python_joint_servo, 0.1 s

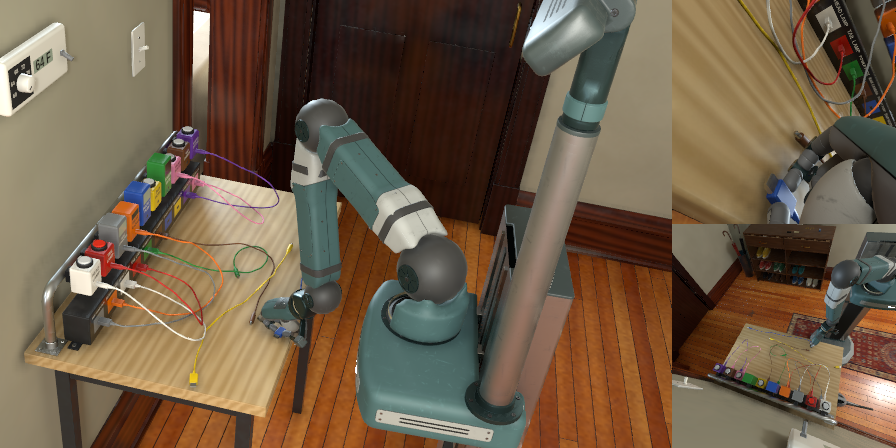R joints 45 64 131 -57 -30, 332 -275 -3, -12 -31 -94, 93 -36 0, 5, tips 18 33 105, 18 62 106, 6 44 63. Torso joints 769. Base. Camera 161 1098 1216, 5 -83 -55, -98 -13 11
arm.servo_j([0.782, 1.126, 2.294, -0.996, -0.520])
arm.gripper.move(0.005)
arm.move_thumb(0.018, 0.033, 0.105)
arm.move_index(0.018, 0.062, 0.106)
arm.move_middle(0.006, 0.044, 0.063)
torso.move(0.769)
base.move(0.000, 0.000, 0.000)

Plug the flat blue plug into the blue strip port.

arm.servo_j([0.800, 1.105, 2.283, -0.910, -0.276])
arm.move_thumb(0.017, 0.032, 0.105)
arm.move_index(0.018, 0.061, 0.106)
